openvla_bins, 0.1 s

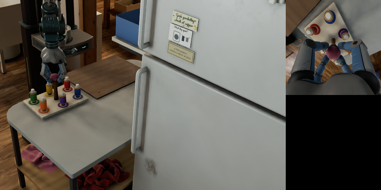R -416 -85 1652, -7 84 54, -57 41 -71, 44, tips 0 -32 156, 32 0 156, 0 32 157, -32 0 157. Camera 988, 7 -84 -54

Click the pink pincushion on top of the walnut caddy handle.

128 123 125 128 128 128 75 128 127 128 129 128 128 128 129 128 127 128 129
